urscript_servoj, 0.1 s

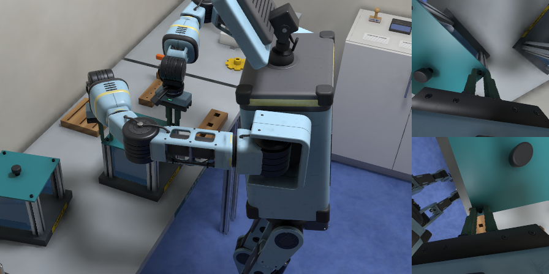R joints 115 29 -109 121 97 -73 11, 343 -97 190, 0 0 -100, 97 -23 0, 17. L joints 96 8 -88 65 88 -91 -12, 532 26 191, 0 0 -100, 93 36 0, 17. Torso joints 515. Base. Camera -10 1374 1325, 13 -77 -62, -98 -19 3
servoj([2.0003, 0.5122, -1.9079, 2.1046, 1.6909, -1.2813, 0.1935]) # right
rq_move(216) # right
servoj([1.6823, 0.1349, -1.5407, 1.1342, 1.5304, -1.5839, -0.2016]) # left
rq_move(216) # left
set_torso([0.515])
set_base([0.000, 0.000, 0.0000])

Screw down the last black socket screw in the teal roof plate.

servoj([1.9732, 0.5208, -1.8808, 2.1039, 1.6774, -1.3045, -0.2939]) # right
servoj([1.6828, 0.1363, -1.5482, 1.1361, 1.5366, -1.5788, 0.2876]) # left
set_base([0.000, 0.000, 0.0001])
